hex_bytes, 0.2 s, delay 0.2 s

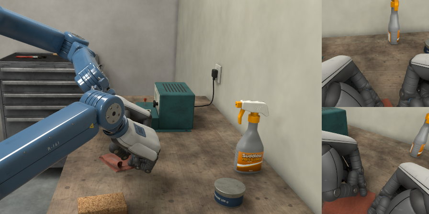R -72 444 853, -22 89 41, 94 8 34, 0, tips 30 62 114, 24 68 177, 9 62 106, -14 57 94, -32 55 85. L -54 438 910, 15 88 -45, -90 -6 -42, 0, tips 30 -62 114, 25 -65 176, 9 -62 106, -14 -57 94, -31 -55 85. Camera 469, 1 30 95, 100 -4 0

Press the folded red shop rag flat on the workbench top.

800800800800800800FFF8008008008008008008008008008008008008008008007FB8008127F88017FBFFF800800800800800800800800800800800800800800800
